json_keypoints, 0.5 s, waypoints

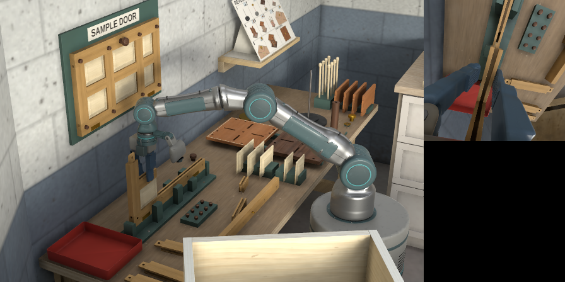R 671 311 199, 0 0 -100, -100 3 0, 29. Base. Camera -448 2036 1310, 41 -81 -43, -89 -45 0
{"arm": {"points": [671.6, 310.0, 319.0, 695.6, 309.9, 198.9, 646.9, 311.3, 199.0]}, "base": [0.0, 0.0, 0.000]}

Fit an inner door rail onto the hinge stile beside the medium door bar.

{"arm": {"points": [588.2, 309.8, 369.0, 613.6, 312.5, 246.1, 541.8, 297.5, 253.0]}, "base": [-0.2, 0.4, 0.000]}
